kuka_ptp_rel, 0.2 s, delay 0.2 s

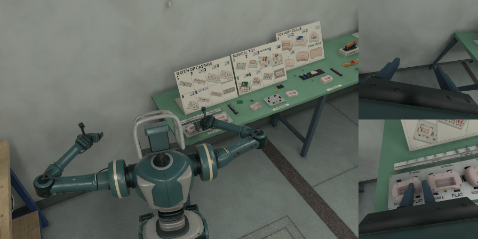R joints 79 75 -87 121 -126 49 45, 512 -282 866, 68 18 -71, 25 -97 0, 22. L joints 24 102 -24 129 -119 36 47, 475 362 970, 82 -11 -56, -14 -99 -1, 92. Torso joints 286. Base. Camera -866 30 2242, 72 -10 -68, -19 -98 -6

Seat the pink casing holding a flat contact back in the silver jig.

R: PTP_REL {A1 0.73, A2 -0.04, A3 0.54, A4 0.31, A5 1.04, A6 1.00, A7 -0.36}
L: PTP_REL {A1 0.01, A2 0.02, A3 -0.06, A4 0.00, A5 -0.03, A6 -0.05, A7 0.03}
